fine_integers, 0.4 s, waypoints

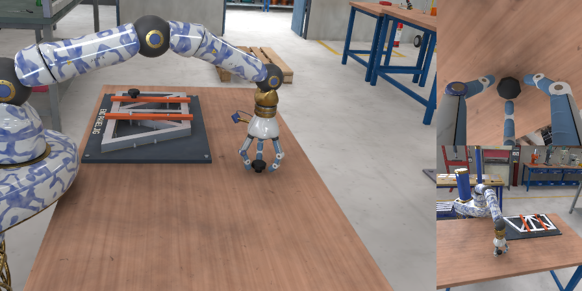R 561 -384 26, 0 0 -100, 88 -48 0, 57, tips 0 -37 147, 32 18 146, -32 18 146. Base. Camera -467 -913 604, 76 50 -42, 57 -82 6
56113,-38378,2649,27029,16007,25,5738,0,-3652,14668,3218,1824,14649,-3156,1847,14637,0,0,0

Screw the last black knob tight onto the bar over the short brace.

56166,-38353,2482,27021,16000,31,4877,0,-3152,14668,2818,1624,14649,-2756,1647,14637,2,2,0
